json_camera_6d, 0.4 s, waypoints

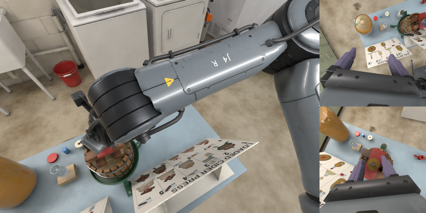R -182 87 429, -49 29 82, 48 -70 53, 49. L -520 122 87, 1 42 91, 100 -1 -1, 94. Base. Head -29 53. Camera 705, 0 -60 -80
{"right": {"position": [-0.182, 0.087, 0.429], "rotation": [-0.727, -0.654, -0.208, 0.479, -0.700, 0.530], "gripper": 0.049}, "left": {"position": [-0.520, 0.122, 0.087], "rotation": [-0.006, -0.909, 0.416, 1.000, -0.010, -0.008], "gripper": 0.094}, "base": [0.000, 0.000, 0.000], "head": [-0.499, 0.925]}

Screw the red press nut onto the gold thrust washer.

{"right": {"position": [-0.142, 0.035, 0.443], "rotation": [-0.831, -0.513, -0.216, 0.322, -0.759, 0.566], "gripper": 0.049}, "left": {"position": [-0.519, 0.121, 0.086], "rotation": [-0.006, -0.909, 0.416, 1.000, -0.010, -0.008], "gripper": 0.094}, "base": [0.000, 0.000, 0.000], "head": [-0.497, 0.925]}
